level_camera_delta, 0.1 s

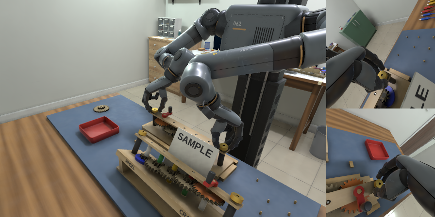R -23 351 691, 0 100 0, -100 0 6, 23, tips 17 27 124, 25 67 125, 6 66 125, -13 40 66. L 191 350 462, 0 100 1, -98 0 -18, 24, tips 17 -27 124, 25 -68 125, 6 -66 125, -13 -40 67. Camera 1260, 1 45 89, 100 -3 0

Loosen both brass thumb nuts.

R500500500500500500495t500502500i500497499m500498500r500500500 L499500499499499499494t500498500i499504500m500502500r500500500
